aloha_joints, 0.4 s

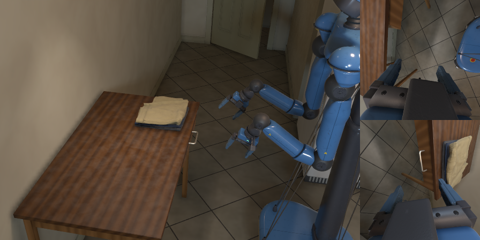R joints 1 -7 124 0 -80 -91, 507 -222 910, 61 -1 -80, 80 1 61, 94. L joints -8 -7 130 7 -99 -81, 438 134 915, 38 -18 -91, -92 0 -39, 94. Torso joints 676. Base. Camera 495 1669 2041, 12 -83 -54, -99 -16 3
[-0.147, -0.130, 2.277, 0.127, -1.727, -1.416, 1.00, 0.017, -0.121, 2.168, 0.002, -1.395, -1.590, 1.00, 0.676, 0.000, 0.000, 0.000]

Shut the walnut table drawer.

[-0.147, -0.130, 2.278, 0.127, -1.727, -1.416, 1.00, 0.039, -0.088, 2.252, 0.017, -1.549, -1.606, 1.00, 0.676, 0.000, 0.000, 0.000]
